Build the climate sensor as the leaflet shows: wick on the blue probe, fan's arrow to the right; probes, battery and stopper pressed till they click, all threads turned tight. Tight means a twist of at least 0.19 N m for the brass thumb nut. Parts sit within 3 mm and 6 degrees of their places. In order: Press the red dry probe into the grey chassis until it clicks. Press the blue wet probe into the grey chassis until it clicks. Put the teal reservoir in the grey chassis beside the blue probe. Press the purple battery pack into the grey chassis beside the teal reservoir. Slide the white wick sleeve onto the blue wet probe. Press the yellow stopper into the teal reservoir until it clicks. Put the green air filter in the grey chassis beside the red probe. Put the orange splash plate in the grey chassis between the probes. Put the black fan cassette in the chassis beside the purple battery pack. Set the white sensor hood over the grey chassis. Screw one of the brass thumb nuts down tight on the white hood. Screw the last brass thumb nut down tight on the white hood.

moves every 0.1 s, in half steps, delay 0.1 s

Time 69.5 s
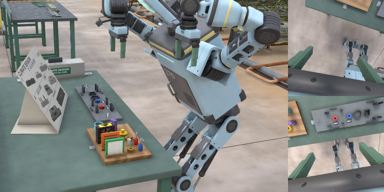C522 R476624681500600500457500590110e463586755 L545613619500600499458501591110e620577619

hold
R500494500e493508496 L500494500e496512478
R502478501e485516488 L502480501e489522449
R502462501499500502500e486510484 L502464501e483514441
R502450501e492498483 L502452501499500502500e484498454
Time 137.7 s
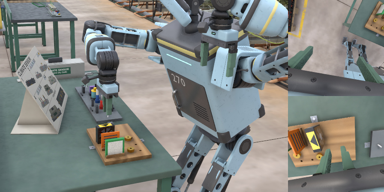C522 R471665606500600501456500590024e449601680 L560596538500600499449501586110e629571530

R524500402500504500500
R522500402500506502500
R522500402498506502500
R523504408498504500500
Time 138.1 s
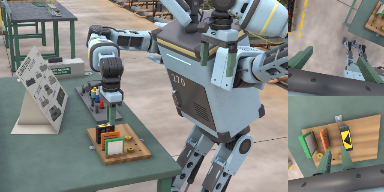C522 R476665584500600501460499591024e458603659 L560596538500600499449501586110e629571530

R519510424498502500500
R513516444498502502500
R504512470
R500504490
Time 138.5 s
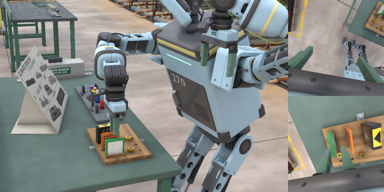C522 R481667567500600500462500592024e469606643 L560596538500600499449501586110e629571530

hold
hold
R500520500
R502540500500502498500
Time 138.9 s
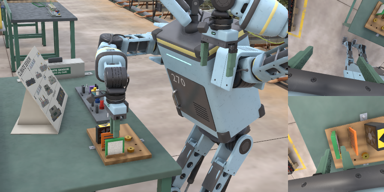C522 R481667566499600500462500592024e469606642 L560596538500600499449501586110e629572530

R502546500
R500538500500502500500
R500522502
R500506500
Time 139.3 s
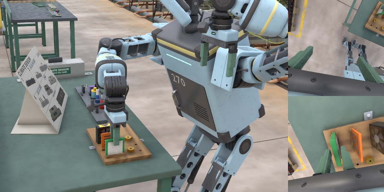C522 R481676566500600500463500593024e469611642 L560596538500600499449501586110e629572530

hold
R500500500500500500496
hold
R500500500500500500496
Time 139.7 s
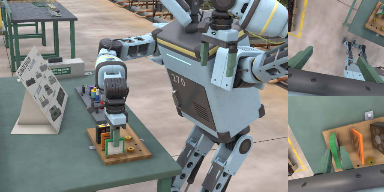C522 R481677566500600500463500593020e469612642 L560596538500600499449501586110e630572530

hold
R500500500500500500496
hold
R500500500500500500497
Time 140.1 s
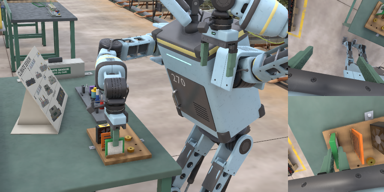C522 R481677566500600500463500593012e469612642 L560596538500600499449501586110e630572530

hold
hold
R500500500500500500497
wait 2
R500466500
R498432504
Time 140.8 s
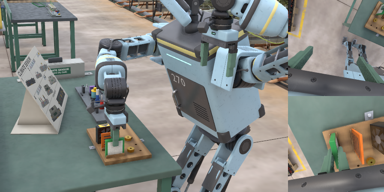C522 R481677566500600500463500593011e469612642 L560596538500600499449501586110e629572530

R494414522e484444526
R491416544
R487434568
R483460588
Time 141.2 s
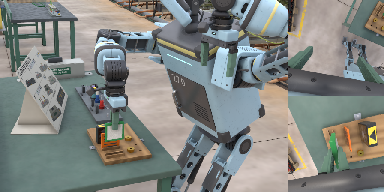C522 R480660571500600500463500593011e466601647 L560596538500600499449501586110e630572530

R480482598
R480498602
R482506604e460490595
R480508604
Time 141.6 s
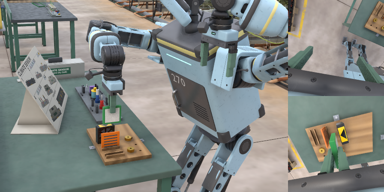C522 R476654592500600500463500593011e455597666 L560596538500600499449501586110e630572530

R480508604
R480508602
R480508602
R482508602
